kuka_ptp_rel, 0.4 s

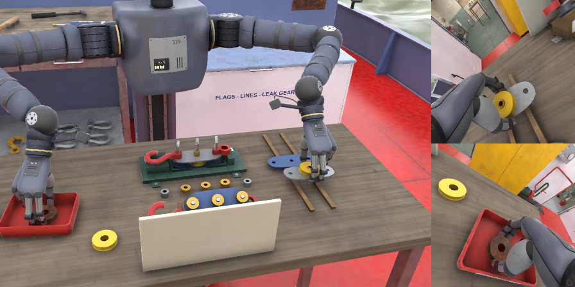R joints 109 78 -124 112 -128 59 -106, 517 -424 21, 0 0 -100, 91 -43 0, 48, tips 15 15 124, 24 78 125, 6 78 125, -10 43 56, -22 42 51. L joints 93 56 -100 101 62 -55 49, 608 257 56, 2 0 -100, -99 11 -2, 54, tips 15 -11 125, 23 -80 125, 5 -80 126, -10 -43 56, -22 -42 51. Torso joints 639. Base. Camera 1387 -341 734, -78 32 -54, 35 93 4

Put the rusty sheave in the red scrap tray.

R: PTP_REL {A1 -0.07, A2 -0.12, A3 -0.01, A4 -0.07, A5 -0.03, A6 -0.04, A7 0.10}
R: GRIP(58.0)
R: SET_thumb({thumb_x -1.8, thumb_y -32.5, thumb_z 6.0})
R: SET_index({index_x 1.5, index_y 18.9, index_z 2.1})
R: SET_middle({middle_x -0.4, middle_y 19.0, middle_z 3.2})
L: GRIP(38.9)
